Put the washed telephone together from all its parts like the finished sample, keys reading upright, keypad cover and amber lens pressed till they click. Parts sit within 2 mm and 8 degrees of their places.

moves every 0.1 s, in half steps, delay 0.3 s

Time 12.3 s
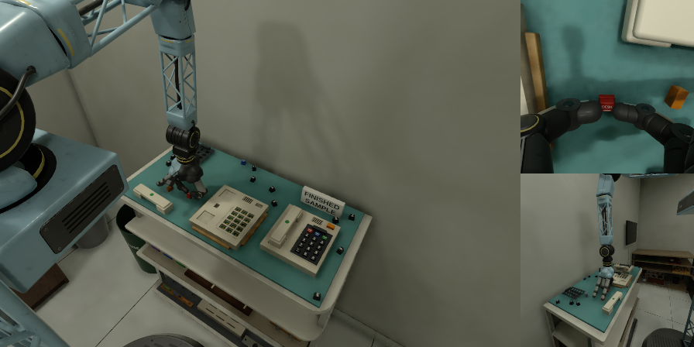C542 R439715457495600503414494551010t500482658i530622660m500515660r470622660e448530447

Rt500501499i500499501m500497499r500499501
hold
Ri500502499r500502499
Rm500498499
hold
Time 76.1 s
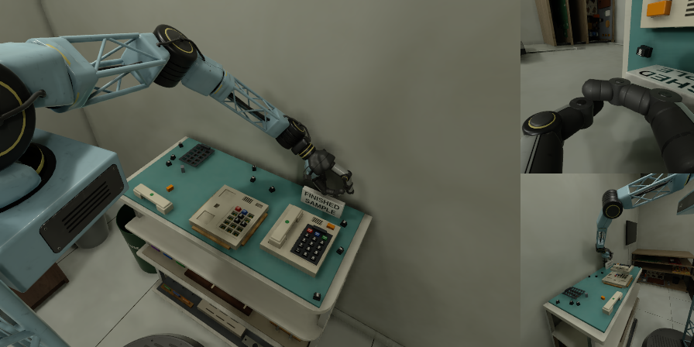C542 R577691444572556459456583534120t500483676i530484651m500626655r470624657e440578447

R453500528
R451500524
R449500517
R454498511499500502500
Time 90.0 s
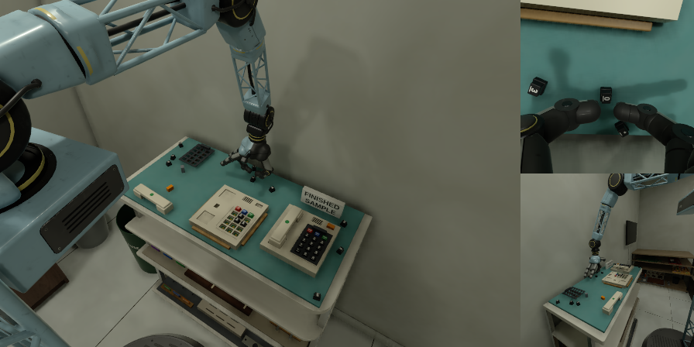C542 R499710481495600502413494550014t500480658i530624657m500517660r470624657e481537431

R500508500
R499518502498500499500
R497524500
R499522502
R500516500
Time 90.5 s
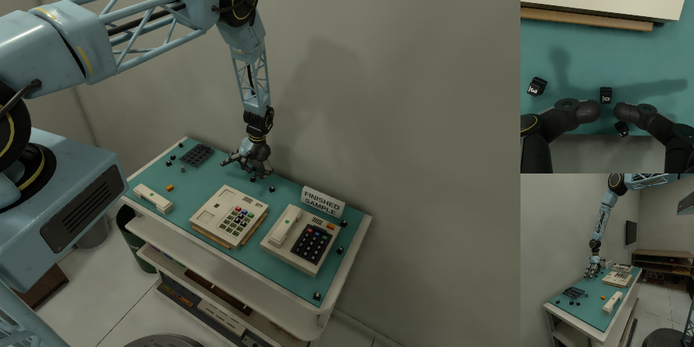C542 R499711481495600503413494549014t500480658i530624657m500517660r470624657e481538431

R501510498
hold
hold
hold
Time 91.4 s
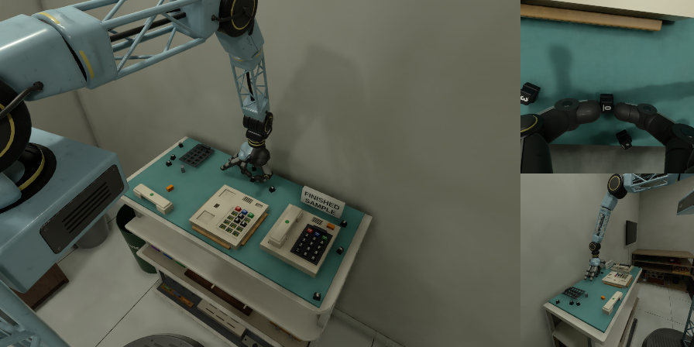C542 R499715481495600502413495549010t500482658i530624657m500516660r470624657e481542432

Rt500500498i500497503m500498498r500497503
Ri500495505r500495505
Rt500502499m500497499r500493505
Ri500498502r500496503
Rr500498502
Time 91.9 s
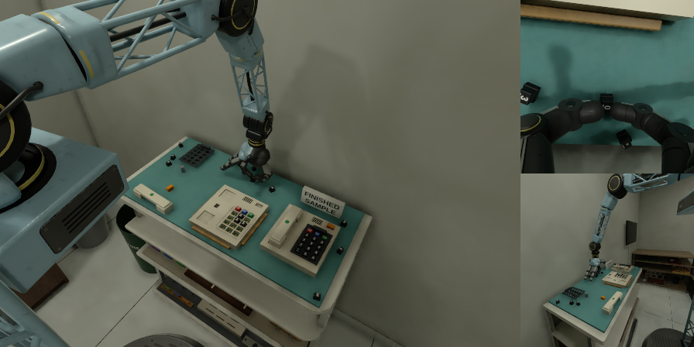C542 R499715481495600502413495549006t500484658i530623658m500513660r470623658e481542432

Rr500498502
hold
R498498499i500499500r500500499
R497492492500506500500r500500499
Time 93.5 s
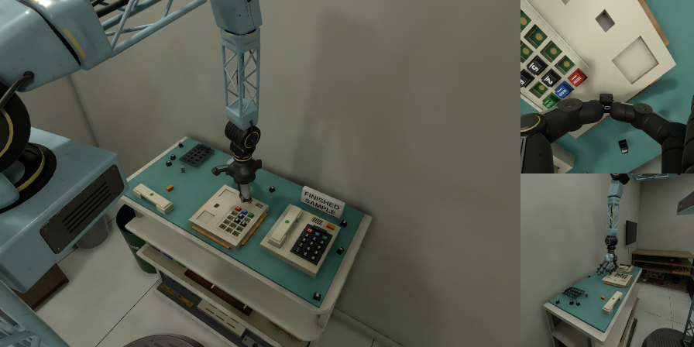C542 R487703442500600505489495599005t500484658i530614666m500513660r470615664e485517424

R478518418499554502500
R483520443499538502500
R489518467500522500500
R495512485500510500500
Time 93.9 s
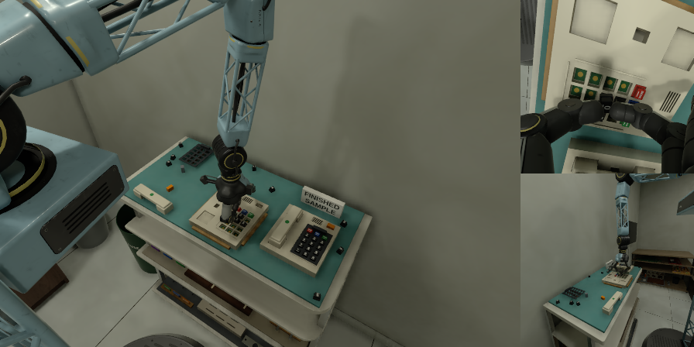C542 R481704419502600505540495592005t500484658i530614666m500513660r470615664e500520411

R500508494
hold
hold
R500500500500500500500
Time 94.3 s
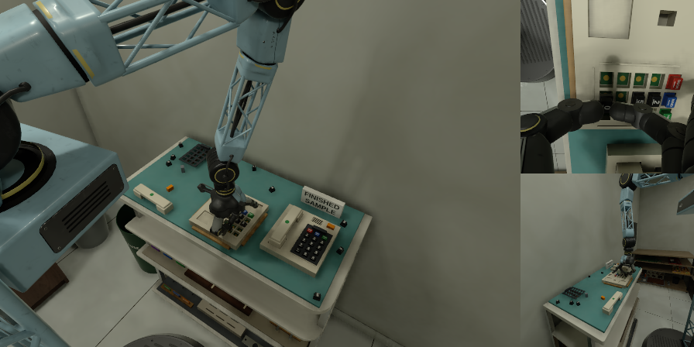C542 R479707413503600504554495584005t500484658i530614666m500513660r470615664e504525407

hold
hold
R499502502
R500504503501500498500
R502504501503500497500
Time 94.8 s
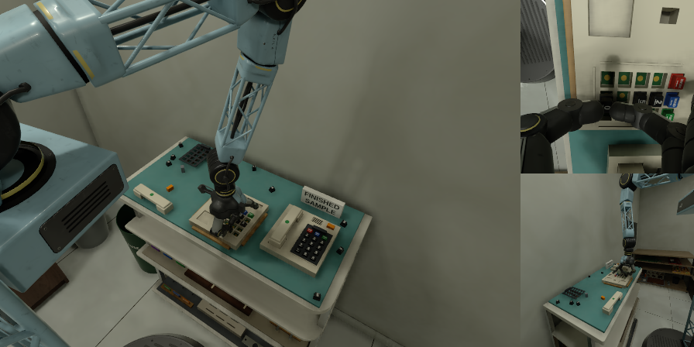C542 R479707413503600504554495584005t500484658i530614666m500513660r470615664e504525407

R500504500
R500504500
R500506500
R500506500
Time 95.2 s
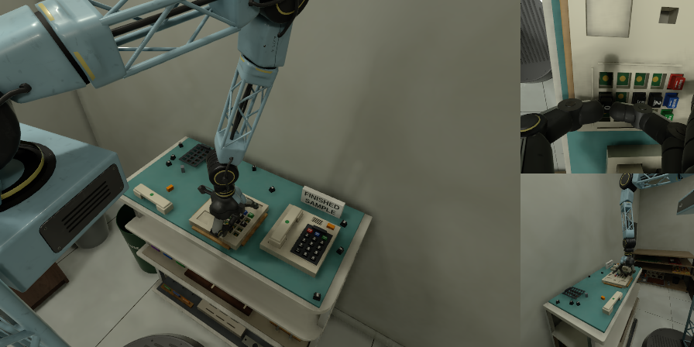C542 R479708413504600505554494584005t500484658i530614666m500513660r470615664e505526406

R500506500
hold
hold
hold
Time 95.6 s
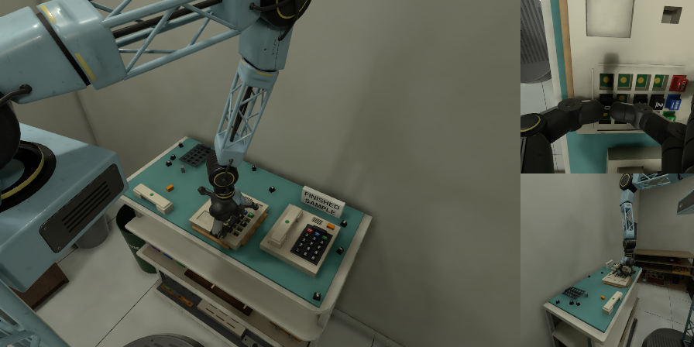C542 R480709413504600505554493584005t500484658i530614666m500513660r470615664e505527406

Rt500501500i500503498m500499499
Rt500499500i500501500m500499500
Rm500501500
Rt500499500
Rt500498500i500502498m500504500r500502499
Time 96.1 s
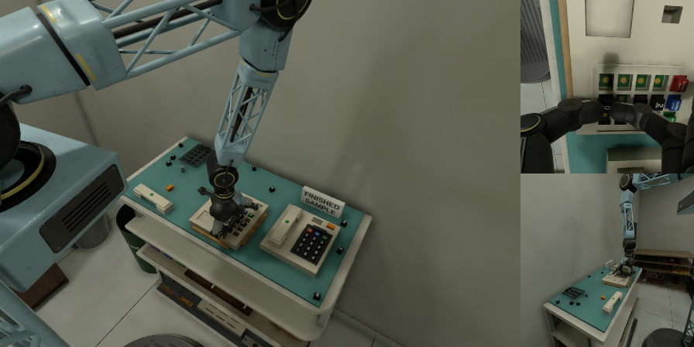C542 R480710413504600505554493584006t500484658i530614666m500513660r470615664e505528406

Rt500494500i500507495m500507500r500506496
Ri500508493r500507495
Rt500496500i500507494r500506495
Ri500505496
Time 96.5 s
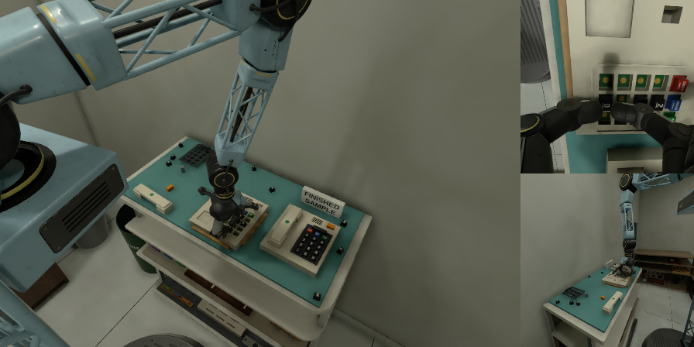C542 R480710413504600505554493584011t500481658i530616664m500516660r470618662e505528406

Rr500502498
Ri500502499
R502498501r500501499
R510494501500504500500
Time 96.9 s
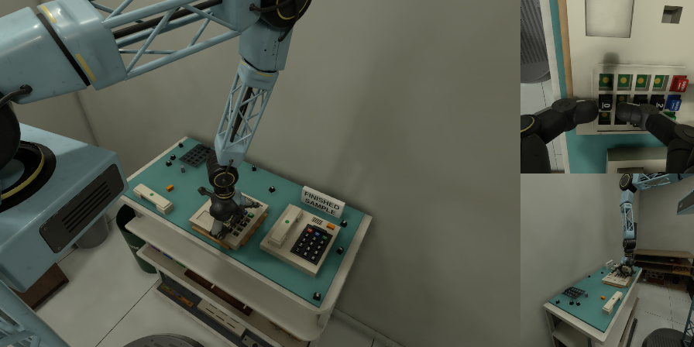C542 R480710413504600505554493584019t500478658i530624657m500520660r470624658e505528406

R523488501500508500500i500501499
R544482504500518500500
R567478507500530500500
R592478510500538500500i500502498
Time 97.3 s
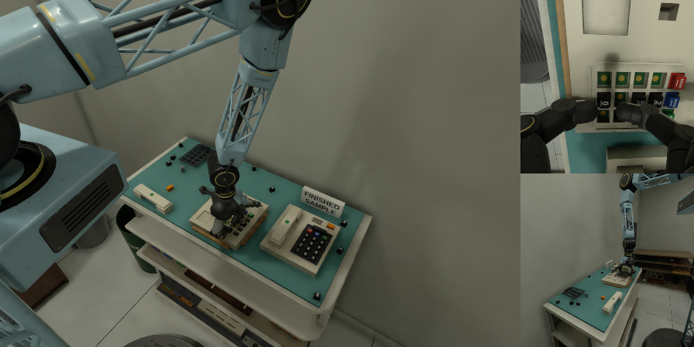C542 R482708413504600505556493583019t500477658i530623658m500520660r470624657e505526405

R607478513500546500500
R617480513500550500500
R619482515500550500500
R622484515500550500500
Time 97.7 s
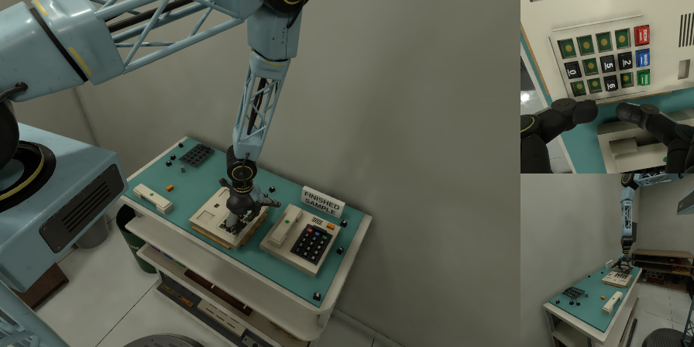C542 R499704415505600504576493565019t500477658i530623659m500520660r470625657e506519402

R620488513500552500500
R620494513500552500500
R620502513500552500500e453548568
R622510515498550499500
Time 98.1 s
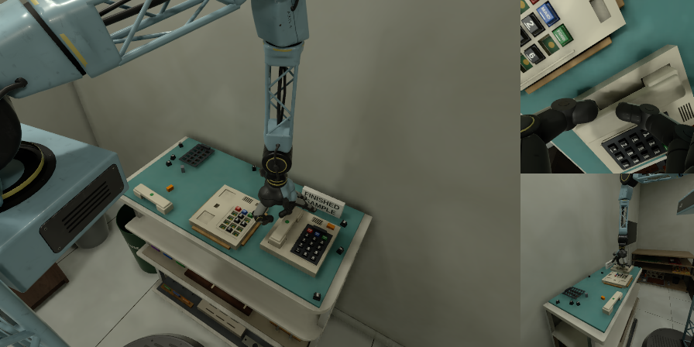C542 R525701418506600502594494532019t500477658i530623659m500520660r470625657e501517408

R622514515498550499500
R620520513500550497500
R618524509500550497500
R610526507500546497500
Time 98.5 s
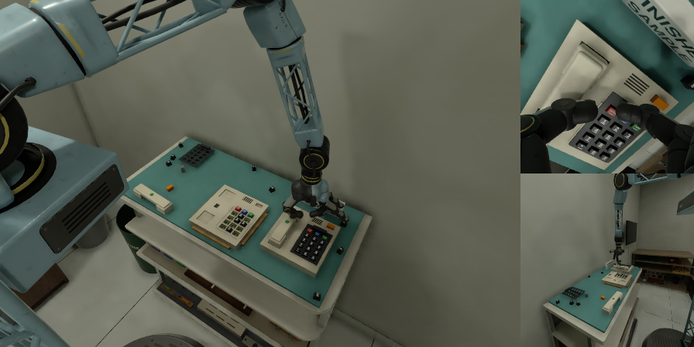C542 R550702421505600499600495495019t500477658i530623659m500520660r470625657e492530421

R596526508500540497500
R574522505500530497500
R550518503501520498500
R530512499501512498500
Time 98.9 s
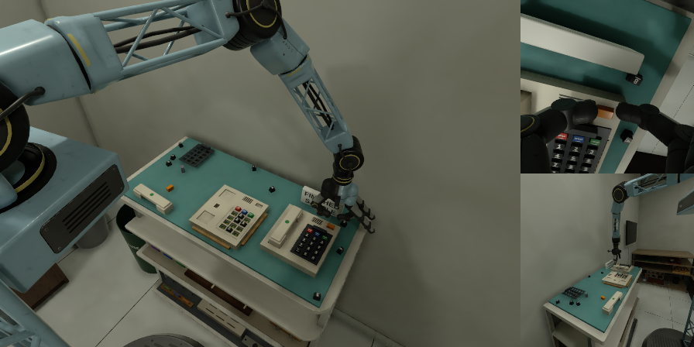C542 R573707423505600497593495463019t500477658i530623659m500520660r470625657e493550421

hold
hold
R500500500
R500500500501500498500
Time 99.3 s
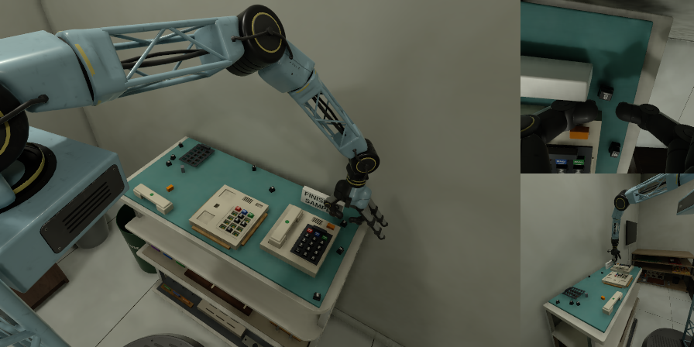C542 R581709424504600497588495453019t500477658i530623659m500520660r470625657e496558419

hold
hold
R499510502
R499520504
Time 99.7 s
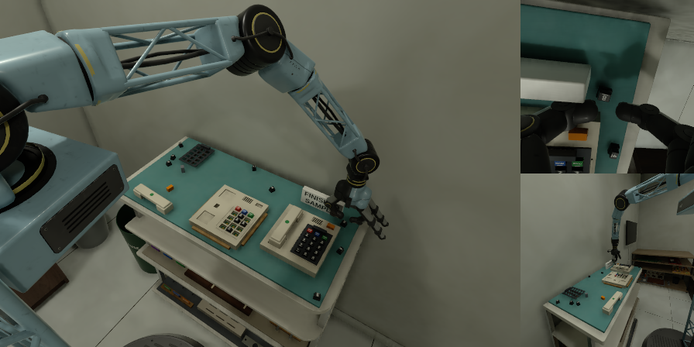C542 R581709424505600497588494453019t500477658i530623659m500520660r470625657e496558419

R499524504498500499500
R500522503
R500514500
R500510497
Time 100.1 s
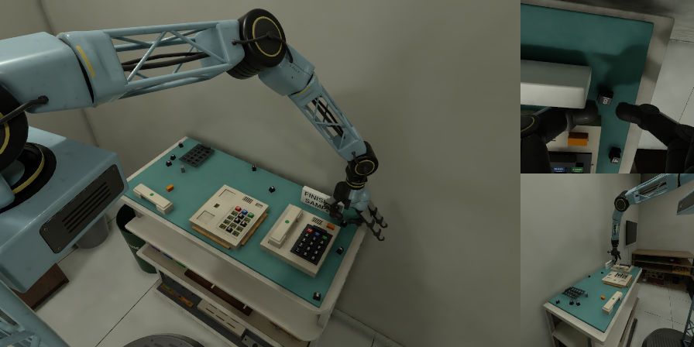C542 R580713424505600497588494453019t500477658i530623659m500520660r470625657e496561418

hold
hold
hold
hold
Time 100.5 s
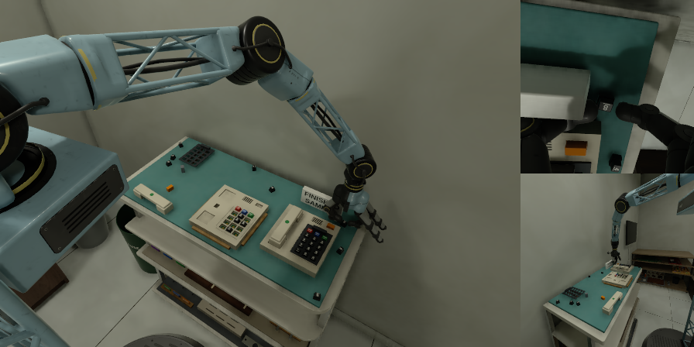C542 R581715424506600497588493453019t500477658i530623659m500520660r470625657e496563418

R500500500t500502500i500502498m500498500
Rt500505500m500495500
Rt500505500m500495500
Rt500505500m500495500
Rt500504500m500494500
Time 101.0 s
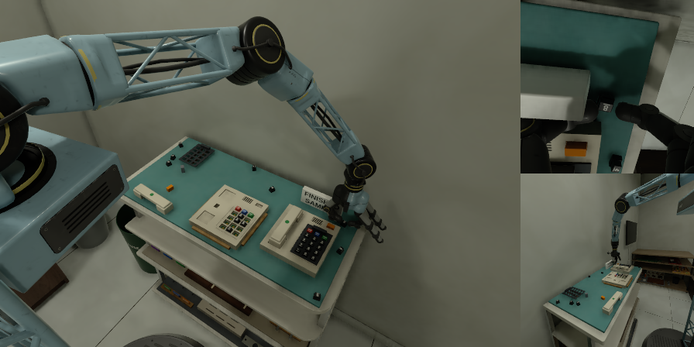C542 R581715424506600497588493453016t500479658i530622659m500518660r470625657e496563418

Rt500500499i500502498m500497498r500498502
Ri500499500r500495504
Ri500499501r500494505
Rm500499499r500494505
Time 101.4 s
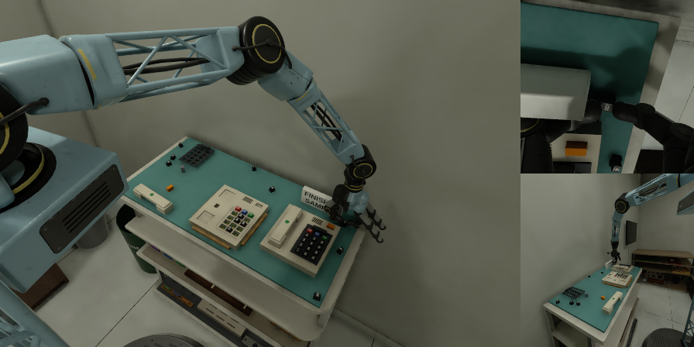C542 R581715424506600497588493453011t500481659i530622660m500516662r470624657e496563418

hold
Rt500501500i500501499m500499500r500497503
hold
R500498500500498500500i500499500r500498501
